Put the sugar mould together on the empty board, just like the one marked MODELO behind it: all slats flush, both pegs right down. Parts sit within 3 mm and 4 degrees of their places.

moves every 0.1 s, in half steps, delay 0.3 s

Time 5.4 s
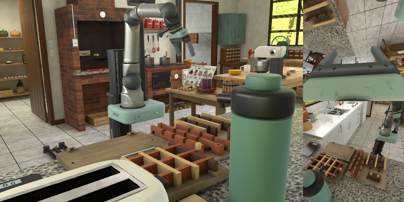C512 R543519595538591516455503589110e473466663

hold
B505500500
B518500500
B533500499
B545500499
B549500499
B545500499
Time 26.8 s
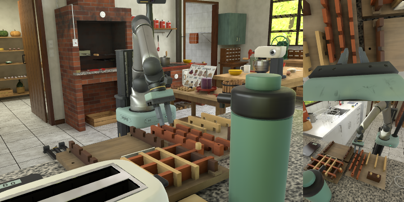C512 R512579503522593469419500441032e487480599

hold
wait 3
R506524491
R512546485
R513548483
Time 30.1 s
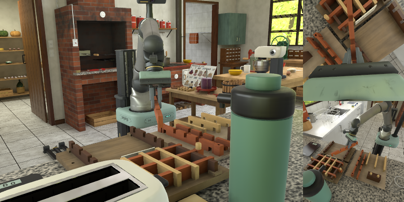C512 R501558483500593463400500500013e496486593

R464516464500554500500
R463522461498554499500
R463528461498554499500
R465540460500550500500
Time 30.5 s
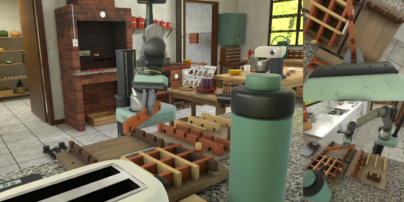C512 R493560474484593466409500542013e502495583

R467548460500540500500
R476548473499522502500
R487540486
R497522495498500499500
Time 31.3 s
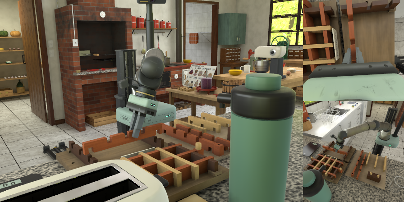C512 R482575461470593478441500581013e499523565

hold
hold
R500500500
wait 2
R500502500
R502506501
R502510501
R500510500
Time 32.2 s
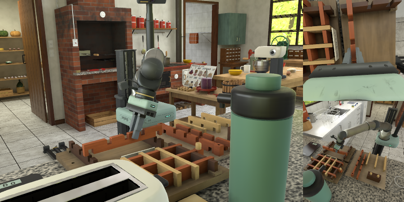C512 R482576461470593478441500581013e499523565

R500508500
R500508500
R500510500
R500510500
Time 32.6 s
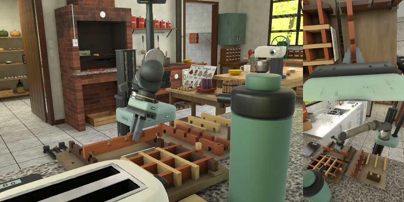C512 R482578461470593478441500581013e500523565

R502510501
R502510501
R500508500
R500508500
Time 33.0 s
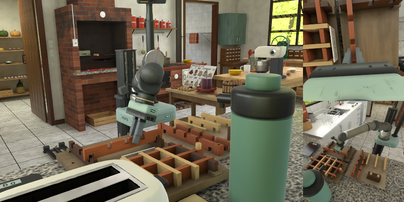C512 R482580461470593478441500581013e500523565

R500510500
R500510500
R500510500
R500508500
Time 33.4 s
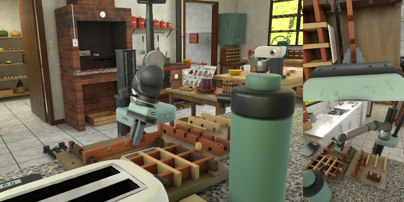C512 R482582461470593478441500581013e501523565

R500508500
R500508500
R500510500
R500510500
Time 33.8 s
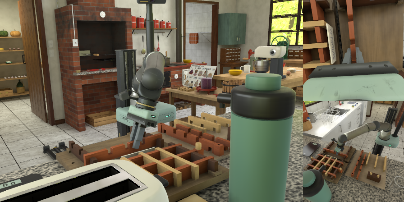C512 R482585461470593478441500581013e501524564

R500506500
hold
hold
R500504500500500500519
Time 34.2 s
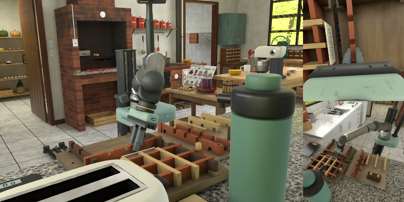C512 R482587461470593478441500581013e501524564

hold
hold
hold
hold
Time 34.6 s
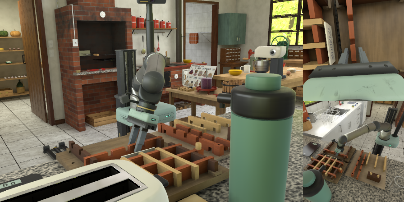C512 R482587461470593478441500581032e501524564

hold
R500476500
R501450502500498500500
R512428516500492500500
R528422528500482500500
R539436539502466501500
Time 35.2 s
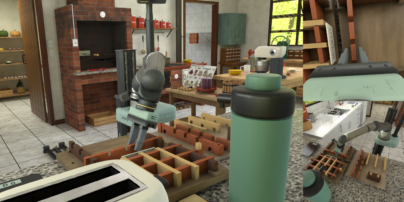C512 R482584461470593478441500581032e501524564

R546464545502452501500
R547484548500446500500
R549492548500444500500
R548498546502446499500
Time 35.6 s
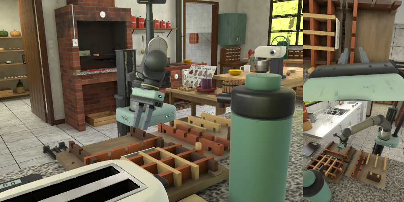C512 R488569468475593473426500568032e504510573

R546502543502446499500
R544506545501446498500
R544508545500446500500
R544508545502446501500
